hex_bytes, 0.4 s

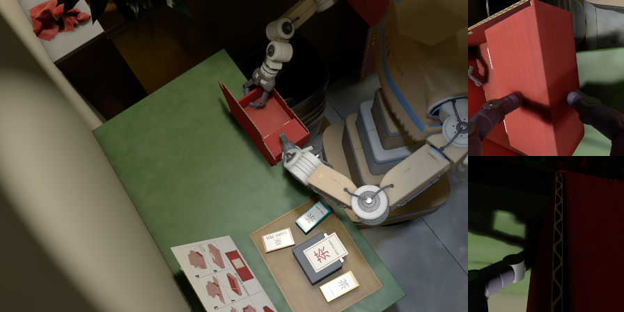R -179 1677 798, -50 77 -40, 66 3 -75, 2, tips 0 -16 143, 0 3 140. L -53 1623 603, -17 82 55, 36 57 -74, 45, tips 0 30 146, 0 -32 147. Base. Camera 2549, -13 93 33, 99 14 0

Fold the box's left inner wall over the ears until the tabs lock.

8027FC7FF800800800FFF8008008008008008007EA7FA8625F06A87B0B0A800800800800813801800800800
